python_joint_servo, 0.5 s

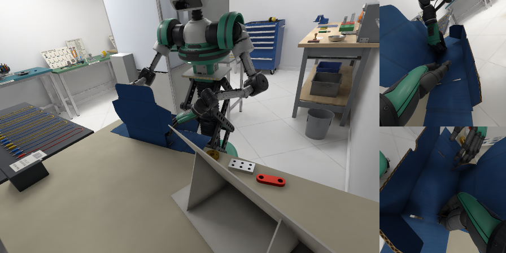R joints 40 21 -37 84 45 -77 -49, 535 -98 817, 16 -28 -95, 23 94 -24, 0, tips 13 37 124, 19 49 123, 4 50 125, -12 50 120, -27 48 109. L joints 19 33 -18 99 68 -68 -46, 480 148 836, 7 -14 -99, -44 88 -16, 17, tips 69 -88 86, 30 -116 117, 6 -123 125, -19 -117 118, -43 -99 102. Torso joints 283. Base. Camera 1091 648 1333, -69 -52 -51, -54 83 -11
right.servo_j([0.691, 0.361, -0.654, 1.472, 0.780, -1.348, -0.860])
right.gripper.move(0.000)
right.move_thumb(0.013, 0.037, 0.124)
right.move_index(0.019, 0.049, 0.123)
right.move_middle(0.004, 0.050, 0.125)
right.move_ring(-0.012, 0.050, 0.120)
right.move_little(-0.027, 0.048, 0.109)
left.servo_j([0.338, 0.570, -0.311, 1.729, 1.191, -1.194, -0.808])
left.gripper.move(0.017)
left.move_thumb(0.069, -0.088, 0.086)
left.move_index(0.030, -0.116, 0.117)
left.move_middle(0.006, -0.123, 0.125)
left.move_ring(-0.019, -0.117, 0.118)
left.move_little(-0.043, -0.099, 0.102)
torso.move(0.283)
base.move(0.000, 0.000, 0.000)

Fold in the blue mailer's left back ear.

right.servo_j([0.685, 0.361, -0.660, 1.445, 0.774, -1.337, -0.872])
right.move_thumb(0.019, 0.070, 0.109)
right.move_index(0.020, 0.039, 0.119)
right.move_middle(0.005, 0.042, 0.121)
left.servo_j([0.300, 0.596, -0.310, 1.839, 1.106, -1.204, -0.647])
left.gripper.move(0.018)
left.move_middle(0.006, -0.125, 0.123)
left.move_little(-0.043, -0.098, 0.102)
